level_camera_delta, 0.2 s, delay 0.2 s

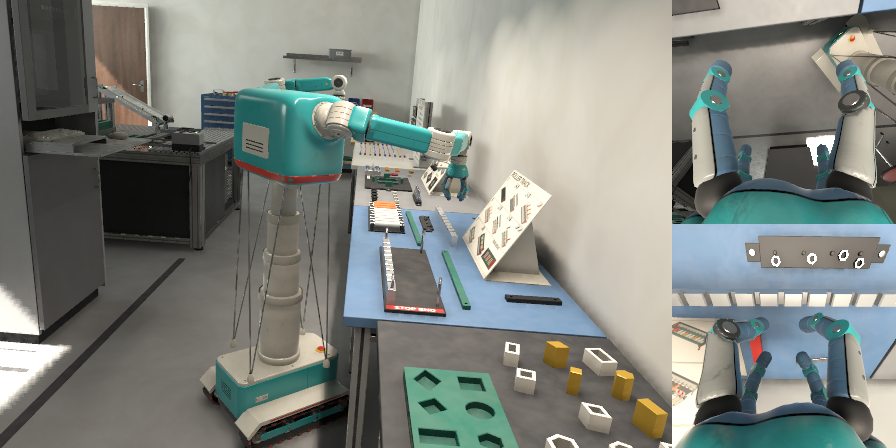R 473 428 1985, 0 100 0, 74 0 67, 47, tips 0 -30 123, 31 0 123, 0 30 123, -30 0 123. L 18 263 2503, 0 100 0, 59 0 -81, 126, tips 0 73 123, 73 0 123, 0 -73 123, -73 0 123. Base. Camera 559, 2 27 96, 100 -6 0

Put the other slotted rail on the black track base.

R489514498t500500500i500500500m500500500r500500500 L500500500 B499500502
